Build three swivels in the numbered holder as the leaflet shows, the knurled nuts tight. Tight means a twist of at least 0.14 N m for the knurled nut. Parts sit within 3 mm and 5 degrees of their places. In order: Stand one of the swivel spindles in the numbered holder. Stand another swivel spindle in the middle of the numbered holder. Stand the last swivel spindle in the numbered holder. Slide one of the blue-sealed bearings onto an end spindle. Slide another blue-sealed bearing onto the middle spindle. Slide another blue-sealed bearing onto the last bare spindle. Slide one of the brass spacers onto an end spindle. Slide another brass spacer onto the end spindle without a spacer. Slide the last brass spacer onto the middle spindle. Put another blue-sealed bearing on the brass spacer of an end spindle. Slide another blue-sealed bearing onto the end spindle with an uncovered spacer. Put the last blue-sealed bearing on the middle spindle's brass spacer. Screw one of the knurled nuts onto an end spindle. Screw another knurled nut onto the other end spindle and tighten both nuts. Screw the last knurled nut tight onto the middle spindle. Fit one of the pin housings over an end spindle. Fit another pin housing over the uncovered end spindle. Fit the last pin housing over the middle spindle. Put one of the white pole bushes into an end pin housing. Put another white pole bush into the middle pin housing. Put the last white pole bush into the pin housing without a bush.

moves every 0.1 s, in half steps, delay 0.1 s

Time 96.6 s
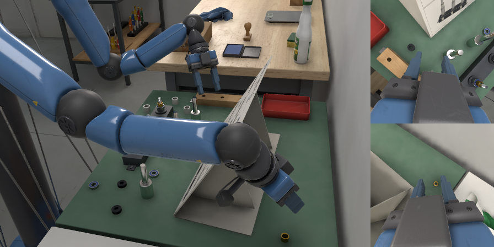C532 R542637387550583526546500411040e439588404 L508643522518583447405500469050e424623543

R498538500e500542500 L500538500e500540500
R500538500e500540500 L500538500e500540500
R500540500e500540500 L500540500e500540500
R500538500e500540500 L500538502e500540500
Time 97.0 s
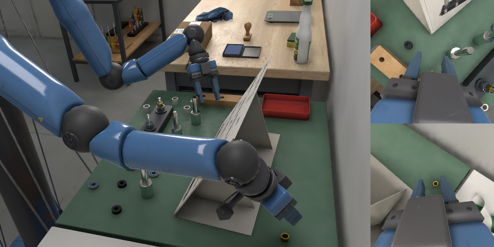C532 R542648387550583526546500411040e439597404 L508653522518583446405500469050e424632543

R500530500e500540500 L500530502e504540500
R500518500e500532500 L500518500e504532500
hold
hold
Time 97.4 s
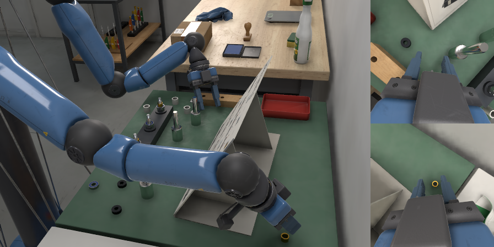C532 R542653387550583526546500411040e439605404 L508659522518583447405500469050e424641543

R498500500 L498500500
hold
hold
R502514498
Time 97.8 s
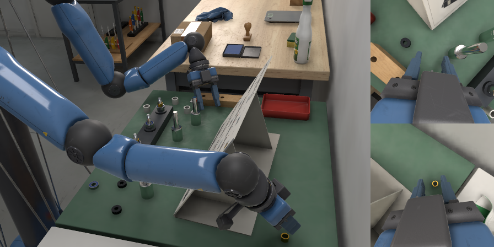C532 R542653387550583526546500411040e439606404 L508659522518583447405500469050e424641543

R502528498
R502538498
R500542498500500500460
R500534498
